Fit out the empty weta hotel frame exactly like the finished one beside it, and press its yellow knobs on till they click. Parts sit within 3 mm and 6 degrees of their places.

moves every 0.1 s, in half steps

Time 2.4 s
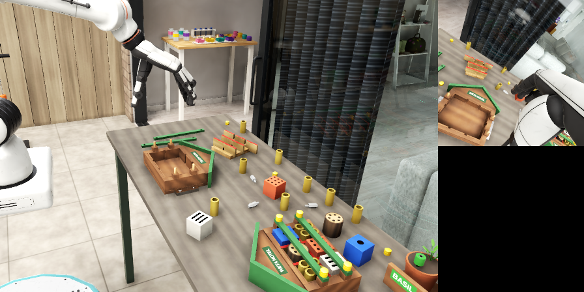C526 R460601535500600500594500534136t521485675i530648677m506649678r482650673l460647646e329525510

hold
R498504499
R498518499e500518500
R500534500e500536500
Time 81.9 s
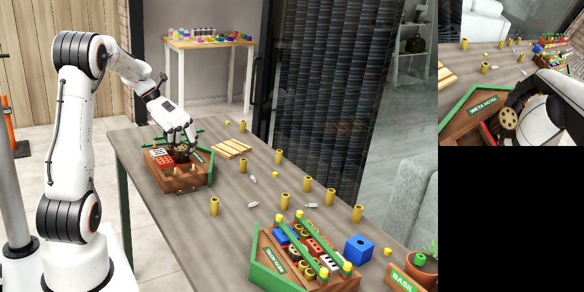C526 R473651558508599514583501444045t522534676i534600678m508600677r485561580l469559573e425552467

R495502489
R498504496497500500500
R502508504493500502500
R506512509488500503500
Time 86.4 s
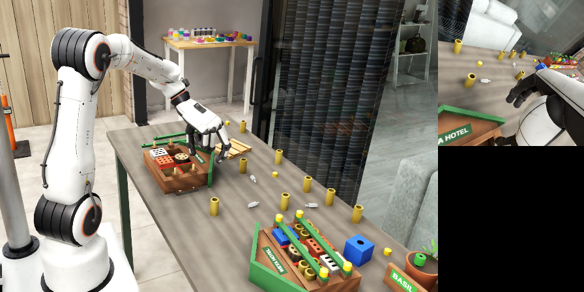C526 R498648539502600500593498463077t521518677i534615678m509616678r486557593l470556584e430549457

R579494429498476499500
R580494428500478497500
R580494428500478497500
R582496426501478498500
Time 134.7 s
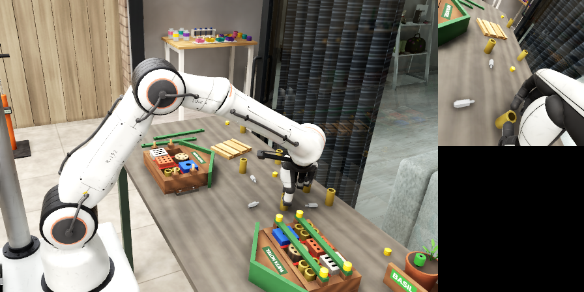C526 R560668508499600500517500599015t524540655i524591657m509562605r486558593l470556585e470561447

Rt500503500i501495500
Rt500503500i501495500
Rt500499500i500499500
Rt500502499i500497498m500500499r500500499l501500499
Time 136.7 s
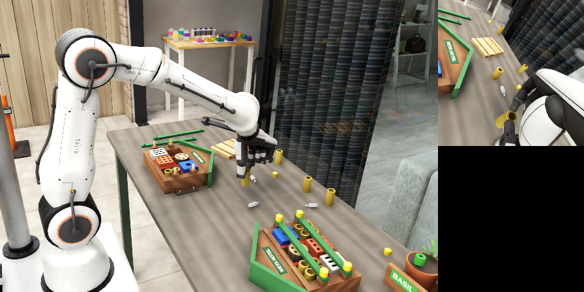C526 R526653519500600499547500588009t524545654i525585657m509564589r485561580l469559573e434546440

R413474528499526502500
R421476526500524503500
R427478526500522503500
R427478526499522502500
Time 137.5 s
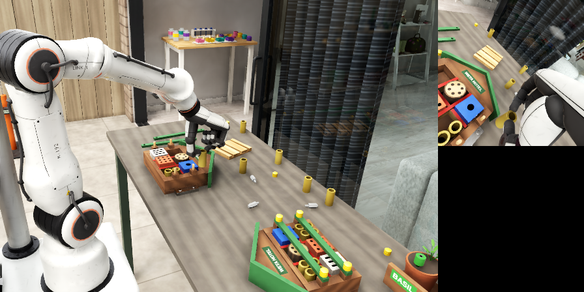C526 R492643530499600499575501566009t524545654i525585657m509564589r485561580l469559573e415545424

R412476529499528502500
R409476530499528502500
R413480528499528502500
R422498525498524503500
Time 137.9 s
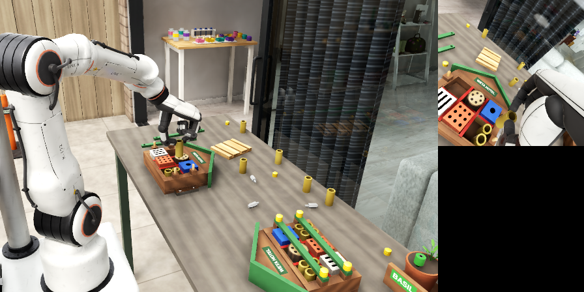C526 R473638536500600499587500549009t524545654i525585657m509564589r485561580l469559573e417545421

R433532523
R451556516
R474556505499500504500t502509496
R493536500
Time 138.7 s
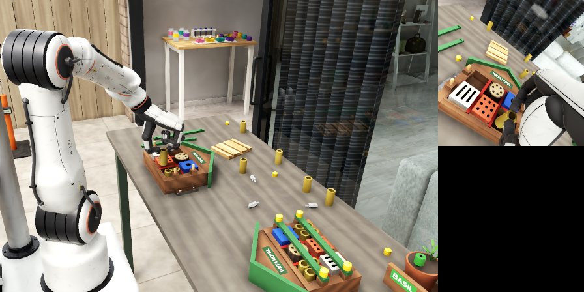C526 R461649540498600498590502544009t524545654i525585657m509564589r485561580l469559573e420545428

hold
R504498498
hold
hold
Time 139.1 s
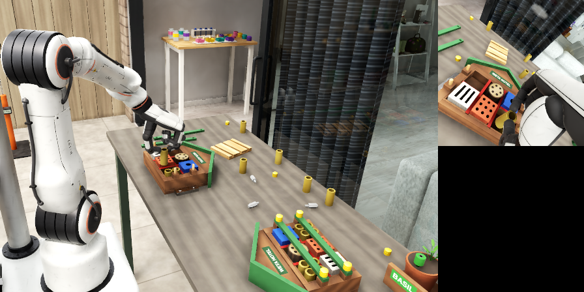C526 R462649540498600498590503544009t524545654i525585657m509564589r485561580l469559573e420545428

hold
R504512498502500497500
R508524499502500494500
R508526496
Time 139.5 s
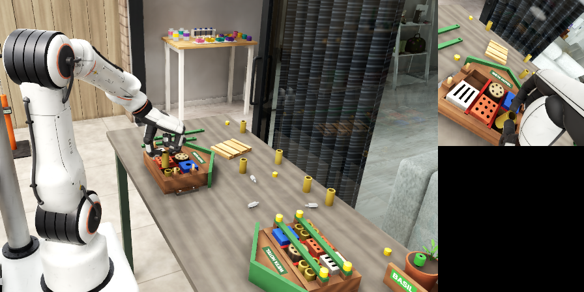C526 R463653540501600499590500544009t524545654i525585657m509564589r485561580l469559573e420545429

R505520494
R502520494
R501524496
R498534496
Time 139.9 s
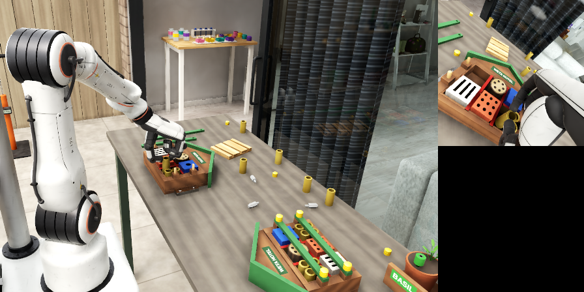C526 R463658539501600499590500544009t524545654i525585657m509564589r485561580l469559573e420545431

R497540498
R498540499
R500534497
R500518497
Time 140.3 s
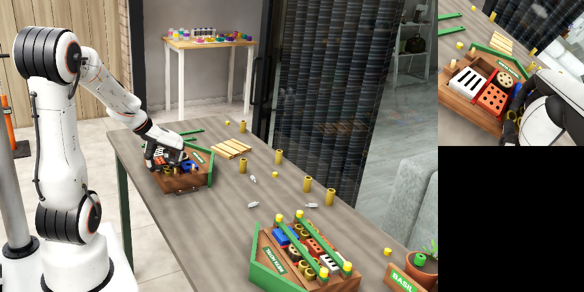C526 R463666539501600499590500544008t524545654i525585656m509564589r485561580l469559573e421545435

R500504497t502508497
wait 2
Rt501504499i501496498
Rt499500500i500499500
Rt500499500i500501500
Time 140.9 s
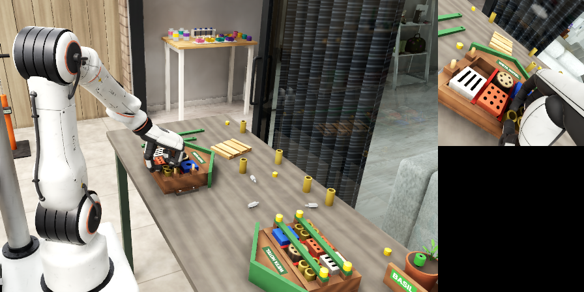C526 R463666539501600499590500544009t525544654i525585656m509564589r485561580l469559573e421545436

Rt500498500i500502500
Rt500498500
Rt500498499i499503500
Rt500497500i499505501
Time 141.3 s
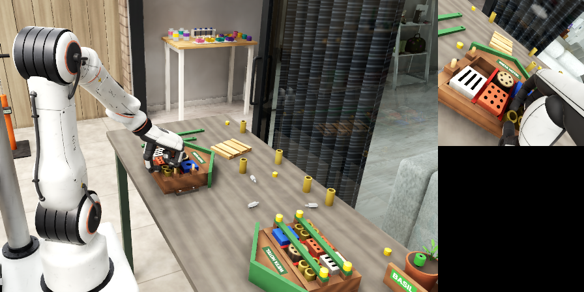C526 R463666539501600499590499544012t524541654i525586656m509564589r485561580l469559573e421545436

Ri499506501
Rt500500501i499506501
Rt500501500i499506501
Rr501500500l499500500
Ri499506502
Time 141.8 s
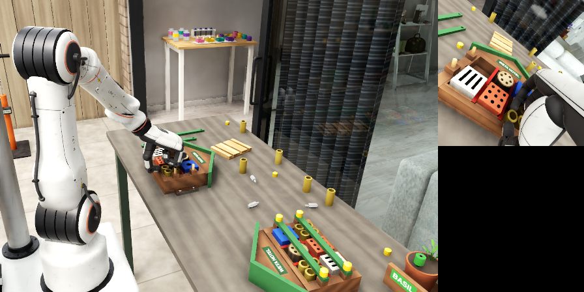C526 R462666539501600499590499544014t524540654i525588655m509564589r486560580l468559573e421545435

Ri499506502
hold
Ri499506502r499500500l501500500
Ri499507502
hold
R506488499t500497500i498513502m500499505r500498503l501500502
R507466500i498515502m500498510r500499505l502497507
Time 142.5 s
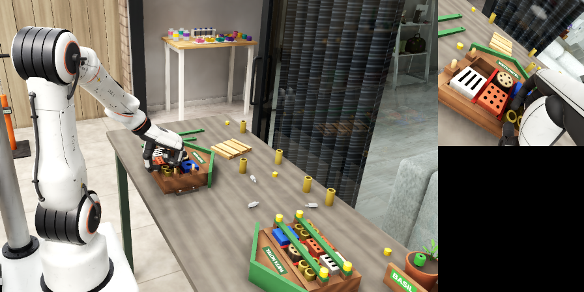C526 R463664539501600500590499544019t524539654i524596657m509563592r486559582l469559574e421545435

R527454507t500497501i498513502m500497511r500499505l501498505
R560462519499502502500i500499500m499500509r500498509l501497505
R589478528500504500500i501494499m499500506l501498504
R601492532502506501500i501493499r500499507l501498504
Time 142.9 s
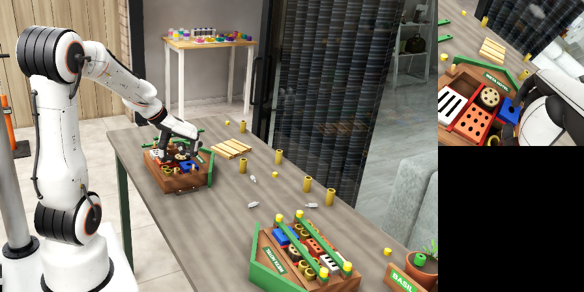C526 R477658544500600499590500543022t524537655i524598657m509562604r486557591l470555581e422545437

R604498531m500500502r500500503l501500503
R605500532501504498500r500500502
R605500532502506497500l500501502
R604500534502506497500
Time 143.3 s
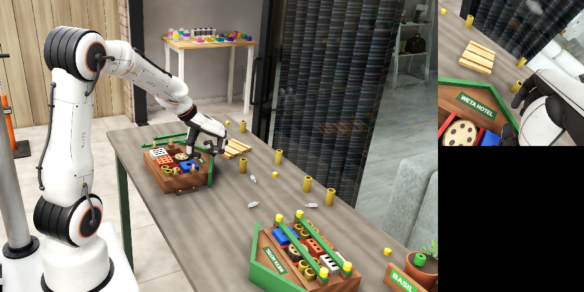C526 R499658552499600499592501539020t524537655i524596657m509562605r486557594l470555584e429547450

R602500533502506497500
R604500531502506497500
R601500532502506497500
R596504531
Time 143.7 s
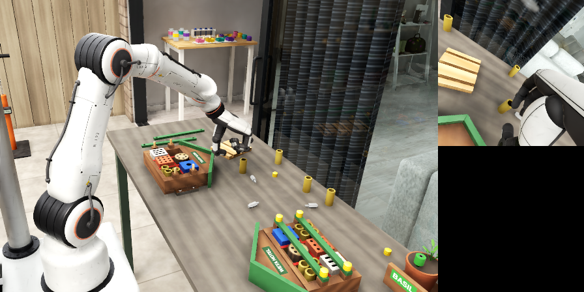C526 R521659560499600499593502536020t524537655i524596657m509562605r486557594l469556585e440552462

R577512524501504498500
R549518514
R522516507
R506508502
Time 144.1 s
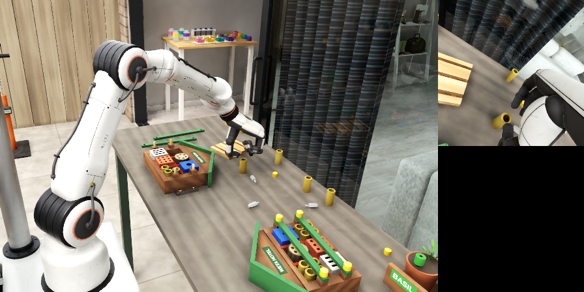C526 R530663563498600499594502534020t524537655i524596657m509562605r486557594l469556585e447557469

R498500499502500497500
hold
hold
R501512498
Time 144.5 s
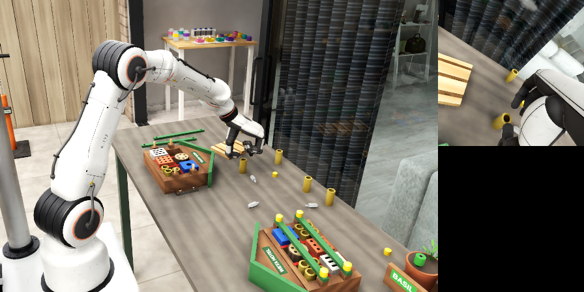C526 R530663563500600500594500534020t524537655i524596657m509562605r486557594l469556585e447557469

R501524498501498498500
R500520497
hold
hold
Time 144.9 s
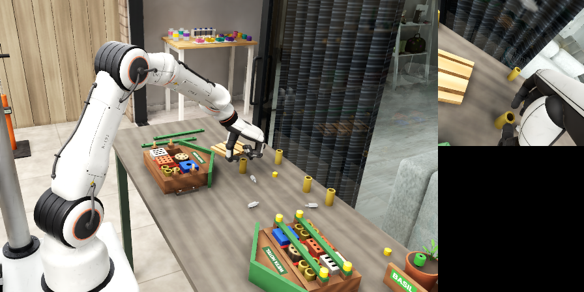C526 R531666563500600500594500535020t524537655i524596657m509562605r486557594l469556585e447558470

hold
R500498497
hold
R498498496
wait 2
R500496497
hold
Rt500505500i501495500
hold
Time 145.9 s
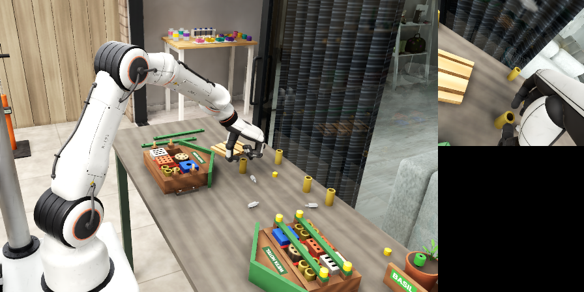C526 R531666563500600500594500535019t524538655i524595657m509562605r486557594l469556585e447558470

Ri500495500
Rt500502500i500495500
Ri500495500
Rt500502500i501494500
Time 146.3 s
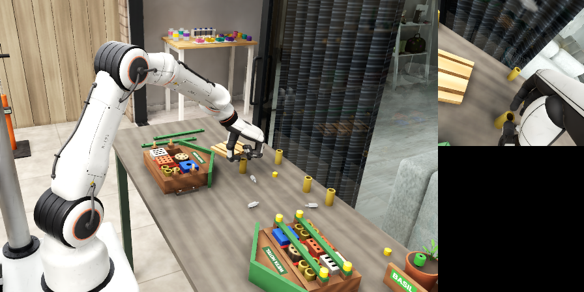C526 R531666563500600500594500535011t524543655i525589657m509562605r486557594l469556585e447558470

Rt500503500i501494500
Rt500504500i501494500
Rt500504500i501494500m500500501
Rt500500499i500498498
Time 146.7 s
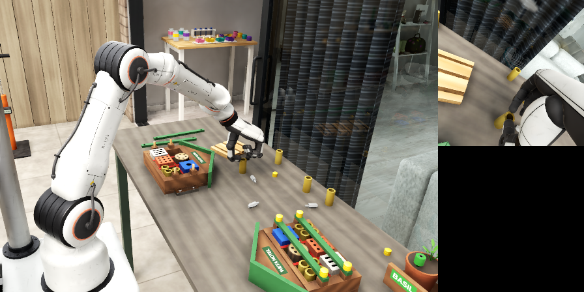C526 R531666563500600500594500535007t524545656i526584658m509562605r486557594l469556585e447558470

Rt500503498i500496497m500500498r500500498l501500498
Rt500504497i500495496m500499495r500500496l501501496
Rt501507498i501494498r500500496
Ri501493497m500500495r500500496l501501496
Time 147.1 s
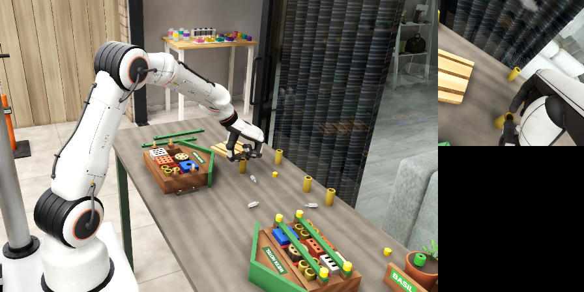C526 R531666563500600500594500535007t524544655i525583657m509561601r486557590l470556581e447558470

Rt501508497m500500495r500500496l501501497
Rr500500496l500501497
Rm500500496r500501496l500501497
R495486496m500500496r500501496l500501497
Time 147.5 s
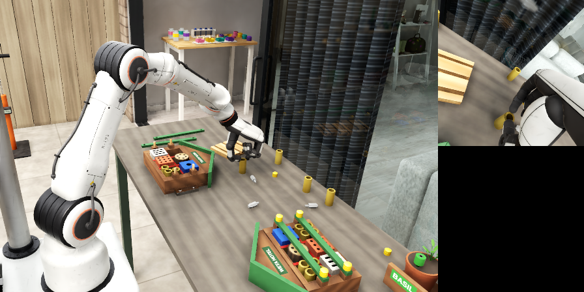C526 R531666563500600500594500535006t524544655i525583657m509561596r486557586l470558577e447558470

R489466495m500500496r500501496l500501497
R475444489500502500500t500507497m500501496r499501496l500501497
R457432484500504500500
R439436478500512500500m500502498r499502498l500501498
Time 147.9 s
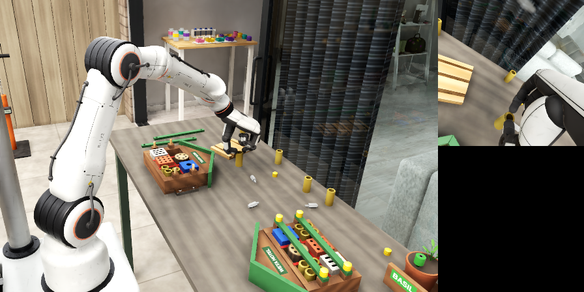C526 R525656561500600501594499534007t524544655i525583657m509562591r486558581l469559573e442554465

R427452474499524502500t501508497i502492497m500502498
R418462472499532502500r500502499
R411466469499536502500i501492496r500502499
R405466467498536503500
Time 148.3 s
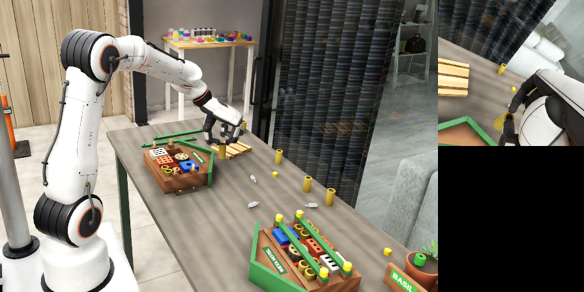C526 R508647555501600502599499513008t525544655i526583658m509564589r486560580l469560572e433549457

R402464468498536503500
R402464468499536504500
R403464466499536504500
R409470468496536505500
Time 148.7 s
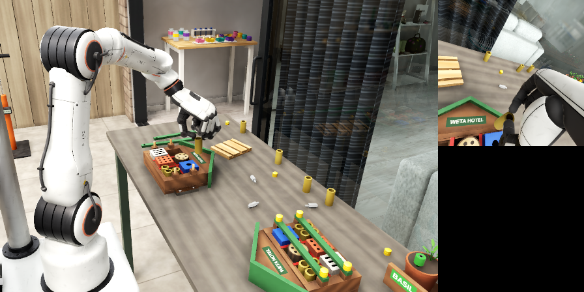C526 R488640548500600503599500486008t524544655i525583657m509564589r486561579l469560572e426547451

R418476472496534505500
R428500477496526505500
R437534478
R453554483
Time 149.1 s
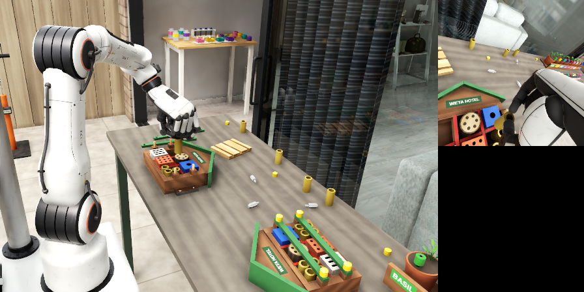C526 R471640543500600502595501468008t524544655i525583657m509564589r486561579l469560572e423546450

R477550491
R495532496
R501514498
hold
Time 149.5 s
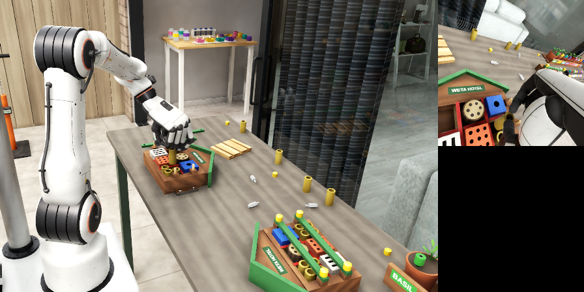C526 R469648542499600501595501468008t524544655i525583657m509564589r486561579l469560572e423547452

hold
R503510500501502498500
R505522504504502498500
R503522500
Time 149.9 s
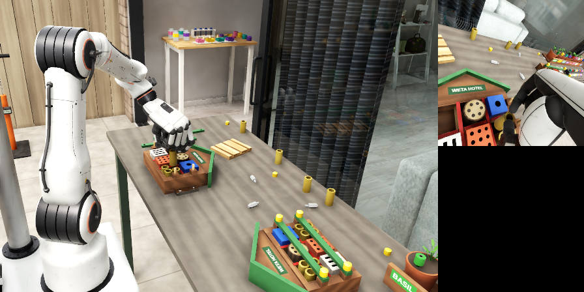C526 R469650543500600502594501467008t524544655i525583657m509564589r486561579l469560572e423547453

R500514490
R497514490
R499520494
R500532497
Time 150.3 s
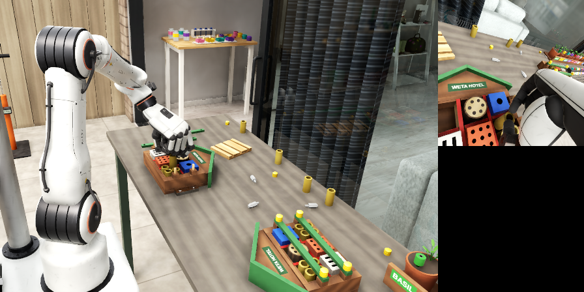C526 R469654542500600503594501467008t524544655i525583657m509564589r486561579l469560572e423547453

R500540500
R500538500
R501532498
R501518498
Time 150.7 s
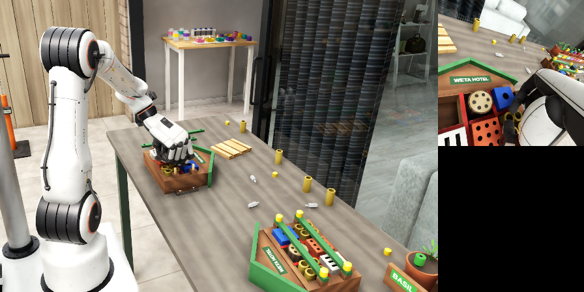C526 R469663542500600503594501467008t524544655i525583657m509564589r486561579l469560572e424548457

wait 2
Rt500506497i501494497
Rt500502499i500498499
Rt500499500i500501500
Rt500499500i500502500
Rt500498500i500503500
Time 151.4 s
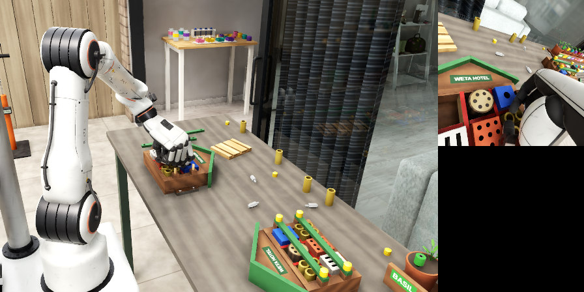C526 R469663542500600503594501467009t524543655i525583657m509564589r486561579l469560572e424548457

Rt500497500i499503500
Rt500497500i499504500
Ri499504501
Ri499504501
hold
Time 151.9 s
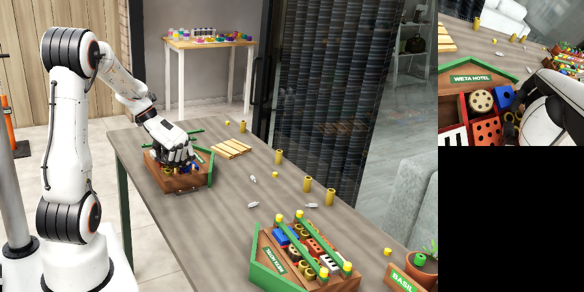C526 R469663542500600503594501467013t524541655i525587657m509564589r486561579l469560572e424548457

Rt501498500
Rt501498501i499503501
R500500497500500500500r501500500l499500500
Rt501497501
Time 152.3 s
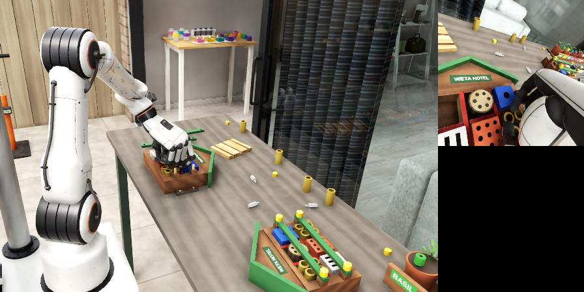C526 R469663542500600503594501467014t524541655i525588657m509564589r486561579l468560572e424548457

hold
R501498498r499500500l501500500
R500484497
R496468495t500498501i500501501
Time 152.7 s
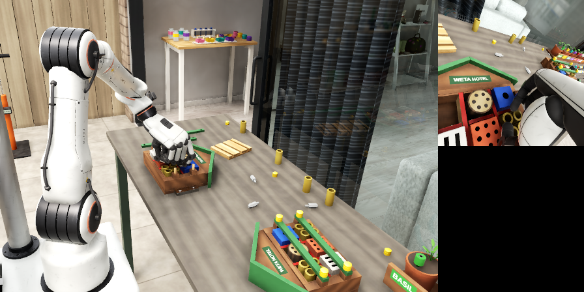C526 R469661542500600503594501467017t525539655i524590658m509564589r486561579l468560572e424548457

R482460484t500501500m500499502r500499501l501499501
R467462474t499504499i500500499m500499508r500500505l500499502
R466472472t499505499m500499508r500498505l501498504
R475482479i500500499m500500509r500496506l501497508
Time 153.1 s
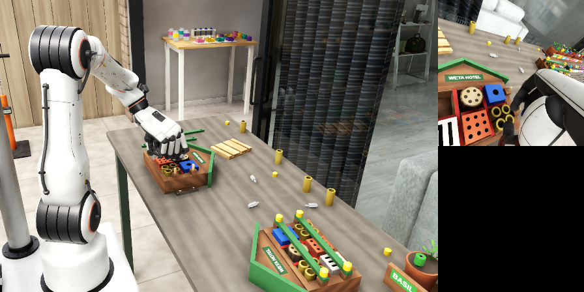C526 R463654537500600503594501467012t524542655i525590657m509563596r486559584l469558575e422546449

R488492489m500500508r500498508l501499504
R496496495t500501500m500499507r500499506l501500502
Rr500501505l501500502
Rm500500502r500500503
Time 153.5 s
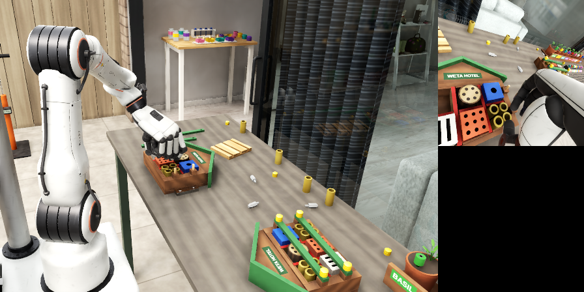C526 R462654537500600503594501467011t524544655i525590657m509561604r486557592l470557580e422546447

R504498498t500497500i500503500l500500502
R524494498t499491500i499508500m500500501l500500502
R547490497500498500500t499490500i499510500r500500501l500500502
R570492496500492500500t499492500
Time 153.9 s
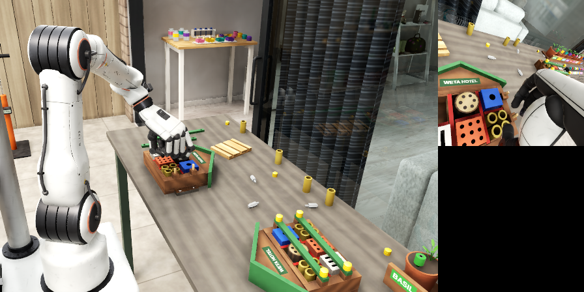C526 R467653537500600502595501468022t524536655i524597657m509562605r486557593l469556583e422546447

R588496495500486500500l501499502
R601500494501482498500t500499500
R606504494500482497500
R609504493500482497500
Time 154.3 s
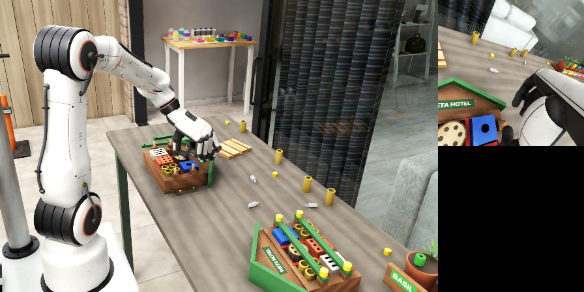C526 R490653536498600501598502481027t523533655i524600657m509561605r486557594l470555584e426546447

R608504495501482496500
R608504495501480496500
R608504495501480496500
R609504493502482497500
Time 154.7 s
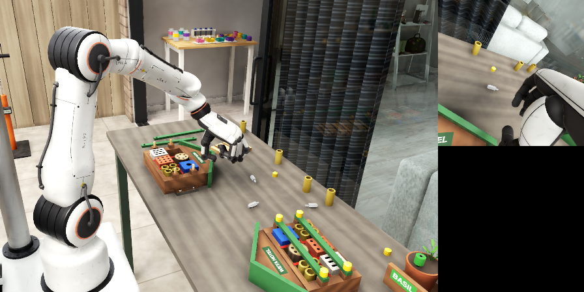C526 R514654536498600501600502496027t523533655i524600657m509561605r486557594l470555584e431547451

R609504493502482497500
R606504494501482496500
R606504494501482496500
R606504494501482496500
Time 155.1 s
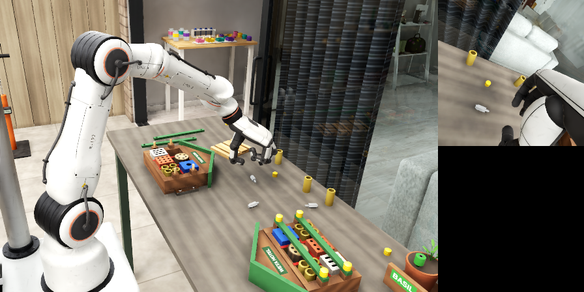C526 R537656535498600500599502510027t523533655i524600657m509561605r486557594l470555584e440550455

R609504493502482497500
R608504495502482497500
R606504494500482497500
R608504495500480497500
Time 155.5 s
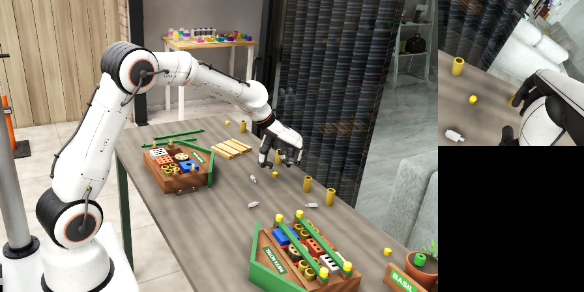C526 R560657535498600499597502524027t523533655i524600657m509561605r486557594l470555584e453556460

R605506495502482497500
R599510493502484497500
R589514493502488497500
R562522496502494497500
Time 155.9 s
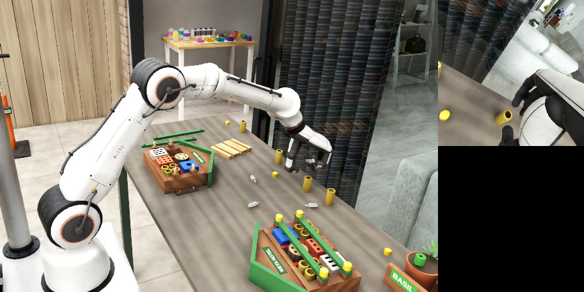C526 R581660534498600499594502535027t523533655i524600657m509561605r486557594l470555584e468565464

R534526498
R512516501
R503504500
hold
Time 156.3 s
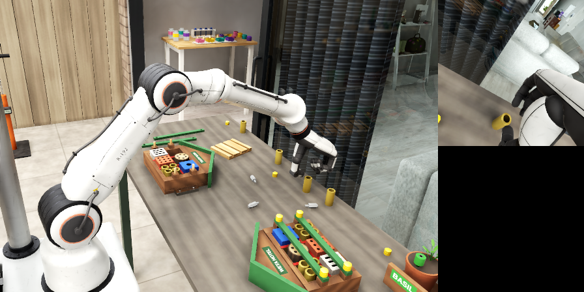C526 R584663534499600500594501535027t523533655i524600657m509561605r486557594l470555584e471568465

hold
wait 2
R497498500
hold
hold
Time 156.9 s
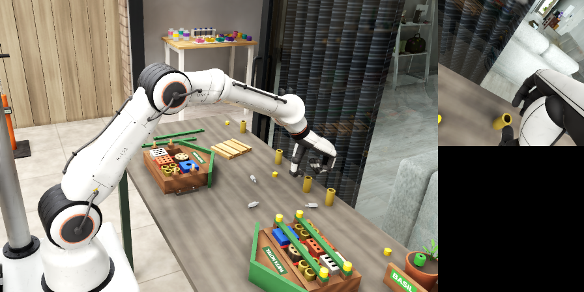C526 R583663534499600500594501535027t523533655i524600657m509561605r486557594l470555584e471568465

hold
R500508497t501507500i500495500
R500520497
R500524497500500497500i501495500
R500518497i501495500
